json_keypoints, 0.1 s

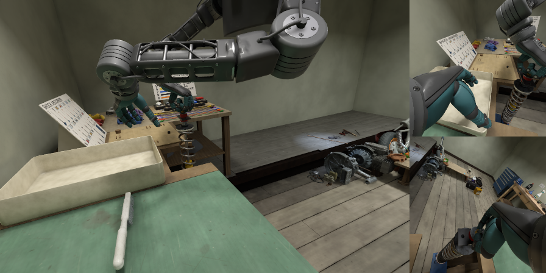R 320 -16 1003, 1 -1 -100, -86 51 -1, 1, tips 17 34 106, 18 56 108, 7 43 66, -10 41 58. L 480 128 1032, -42 -25 -87, -51 86 0, 91, tips 15 6 124, 21 -99 125, 4 -100 125, -13 -99 121. Base. Camera 517 737 1182, -33 -88 -35, -93 37 -7
{"right": {"points": [319.3, -14.2, 1122.6, 329.4, -21.0, 1002.8, 311.4, -10.4, 1002.5], "thumb": [17.3, 33.9, 106.2], "index": [18.5, 56.3, 107.8], "middle": [6.8, 43.2, 66.1], "ring": [-10.0, 41.3, 58.2]}, "left": {"points": [531.4, 157.8, 1136.4, 452.4, 175.2, 1032.0, 508.5, 79.9, 1032.2], "thumb": [15.0, 6.1, 124.1], "index": [20.9, -99.3, 125.1], "middle": [4.4, -99.8, 124.9], "ring": [-12.7, -99.5, 121.5]}, "base": [0.0, 0.0, 0.000]}

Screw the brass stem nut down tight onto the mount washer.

{"right": {"points": [321.0, -13.2, 1122.7, 326.2, -22.4, 1002.8, 315.8, -5.4, 1002.7], "thumb": [18.1, 42.2, 102.5], "index": [19.9, 47.6, 102.8], "middle": [6.8, 43.2, 65.1], "ring": [-9.9, 41.5, 57.2]}, "left": {"points": [530.9, 158.5, 1136.1, 451.7, 176.0, 1031.8, 507.9, 80.7, 1031.8], "thumb": [14.9, 6.3, 124.2], "index": [20.9, -99.5, 125.2], "middle": [4.5, -100.1, 125.1], "ring": [-12.7, -99.4, 121.5]}, "base": [-0.1, 0.0, 0.000]}
